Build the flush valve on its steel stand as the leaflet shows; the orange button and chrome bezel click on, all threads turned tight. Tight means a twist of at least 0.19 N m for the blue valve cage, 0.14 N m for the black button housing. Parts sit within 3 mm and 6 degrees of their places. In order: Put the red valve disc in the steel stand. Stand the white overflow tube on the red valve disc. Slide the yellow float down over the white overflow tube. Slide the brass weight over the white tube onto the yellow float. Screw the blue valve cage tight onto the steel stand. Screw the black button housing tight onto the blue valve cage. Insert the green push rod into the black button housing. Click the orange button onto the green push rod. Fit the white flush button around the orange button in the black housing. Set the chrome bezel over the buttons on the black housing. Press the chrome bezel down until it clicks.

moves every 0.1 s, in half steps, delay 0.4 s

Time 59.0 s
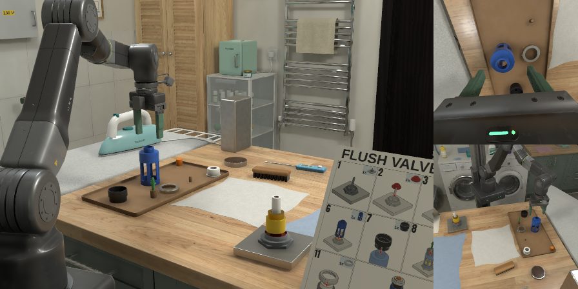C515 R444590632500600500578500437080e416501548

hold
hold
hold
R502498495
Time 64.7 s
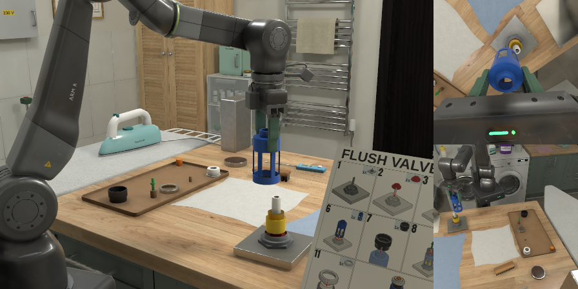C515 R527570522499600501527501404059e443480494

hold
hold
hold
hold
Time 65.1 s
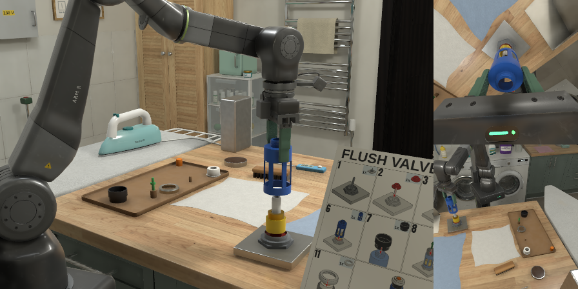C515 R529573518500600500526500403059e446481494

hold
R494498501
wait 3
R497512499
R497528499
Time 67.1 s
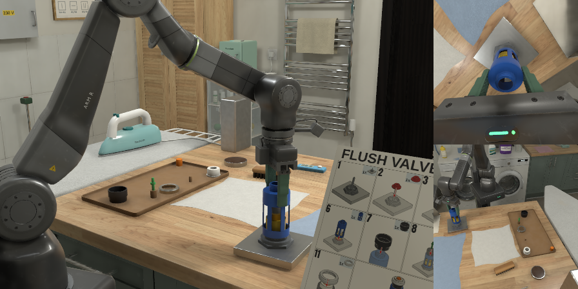C515 R529598518500600500526500403059e455487499

R496500500500604500500
R496500500500614500500
R496500502500618500500
R496500502500618500500
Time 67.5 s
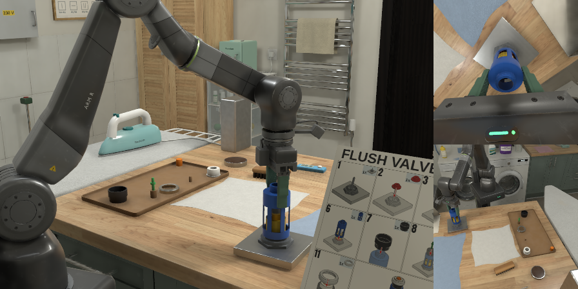C515 R529598518500600500508500400058e455487499

R496500502500618500500
R496500502500618500500
R496500502500618500500
R496500502500618500500
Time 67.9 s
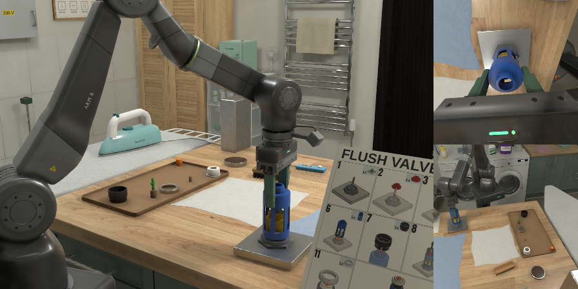C515 R529598518500600500432500426058e455487499

R496500502500620500500
R496500502500620500500
R498500501500618500500
R498500501500618500500
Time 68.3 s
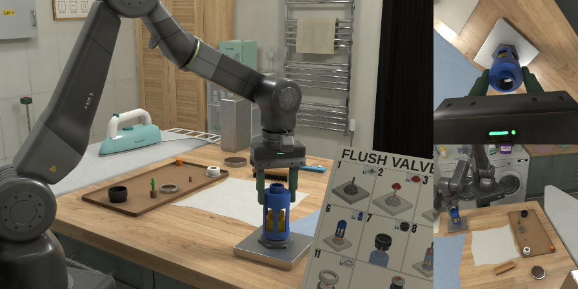C515 R529599518500600500400500503058e455487499

R498500501500618500500
R498500501500618500500
R498500501500618500500
R498500501500618500500
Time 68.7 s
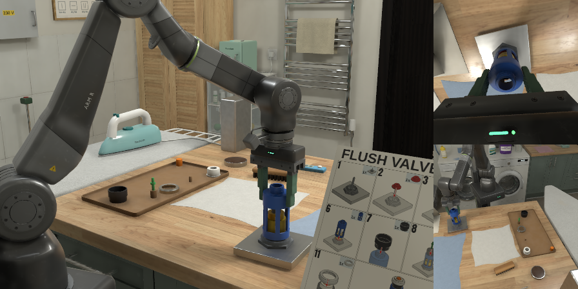C515 R529599518500600500437500578058e456487499

R498500501500618500500
R498500501500618500500
R498500501500618500500
R497500499500618500500
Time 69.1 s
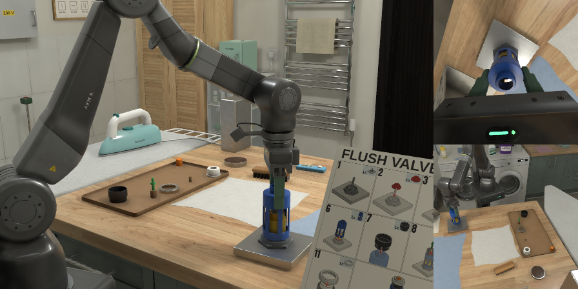C515 R529599518500600500519500598058e456487499

R497500499500618500500
R497500499500618500500
R496500500500618500500
R496500500500616500500
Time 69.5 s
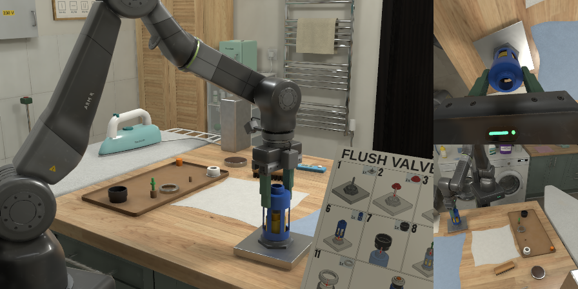C515 R529599518500600500587500549058e456487499

R496500500500608500500
R496500500500592500500
R497500499500556500500
R497500499500522500500
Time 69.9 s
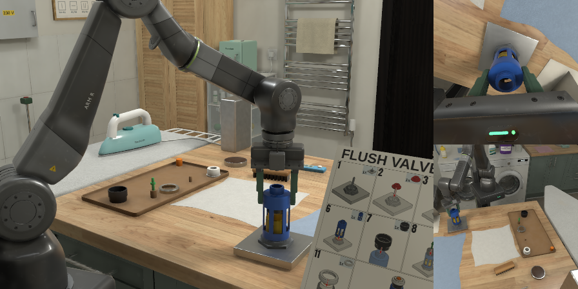C515 R529599518500600500594500466058e456487499

hold
hold
R497500499500500500513
hold
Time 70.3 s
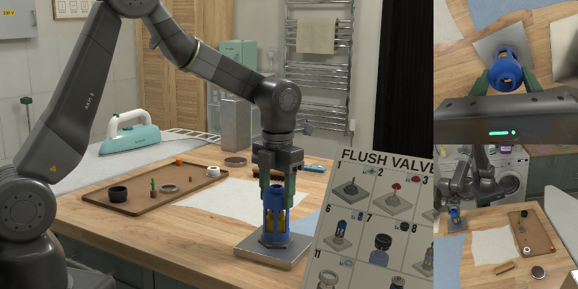C515 R529599518500600500563500422058e456487499

hold
hold
hold
hold
R497498499500494500500
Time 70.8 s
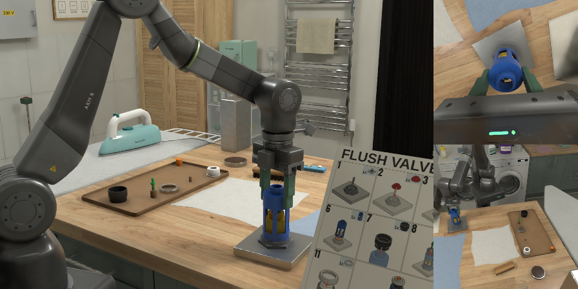C515 R529599518500600500562500422071e456487499

R498498501500462500500
R498498501502428499500
R497498499502404499500
R497498499500392500500
R499498498500386500500
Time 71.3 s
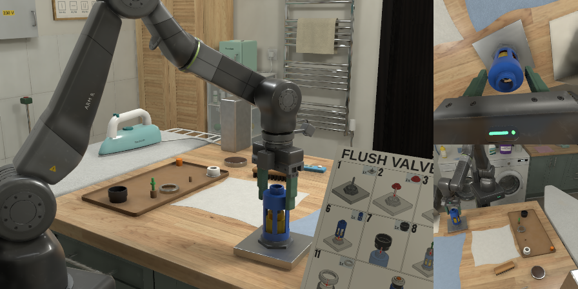C515 R529599518500600500571500429071e456487499

R500498500500386500500
R497498499500388500500
R498498501500386500500
R498498501500386500500
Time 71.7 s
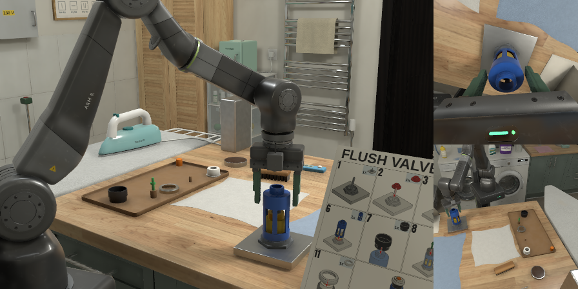C515 R529599518500600500600500497071e456487499

R497498499500386500500
R497500499500388500500
R497498499500388500500
R498498501500386500500
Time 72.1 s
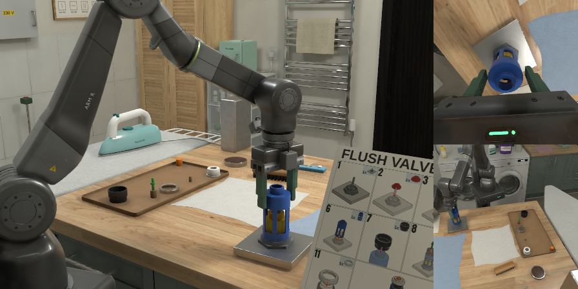C515 R529599518500600500569500572071e456487499

R498498501500386500500
R497500499500386500500
R496498500500386500500
R496498500500386500500
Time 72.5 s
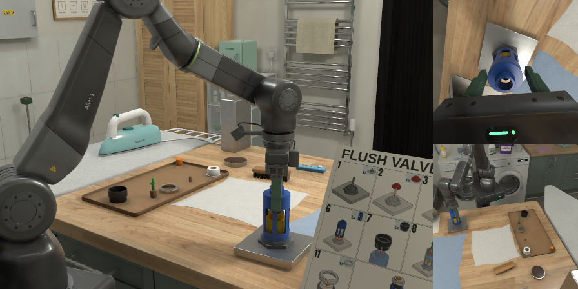C515 R529599518500600500493500600071e456487499

R497498499500388500500
R497498499500396500500
R497498499500412500500
R497498499500446500500
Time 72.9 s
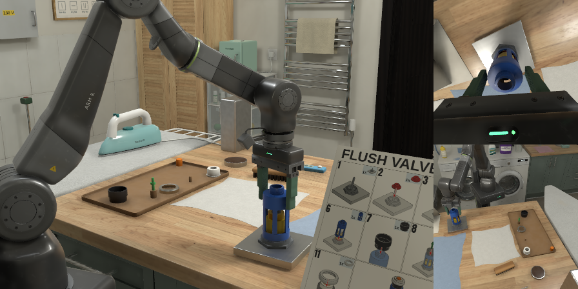C515 R529599518500600500421500562071e456487499

hold
hold
hold
R497498499502500499485
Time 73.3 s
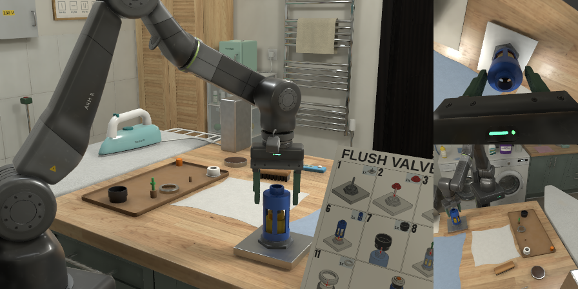C515 R529599518500600500400500505071e456487499

hold
R497498499500500500500
hold
hold
R496500500500500500496
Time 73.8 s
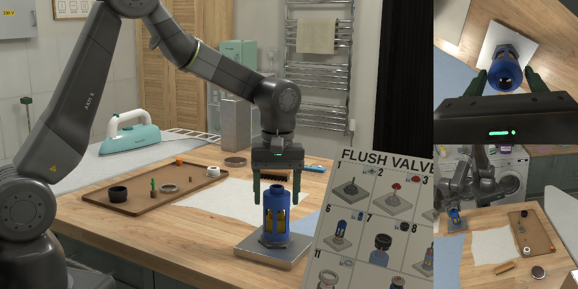C515 R529599518500600500400500504071e456487499

R496500500500520500500
R496500500500556500500
R497500499500588500500
R497500499500606500500
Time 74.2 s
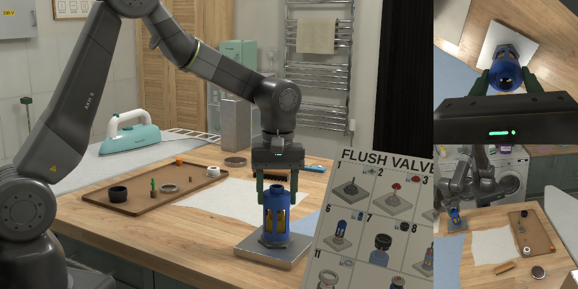C515 R529599518500600500400500504059e456487499

R497500499500612500500
R497500499500614500500
R496500500500614500500
R496500500500614500500
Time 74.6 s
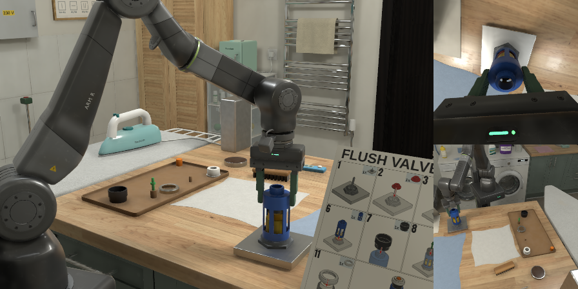C515 R529599518500600500412500547059e456487499

R496500500500616500500
R496500500500616500500
R496500500500614500500
R496500500500614500500
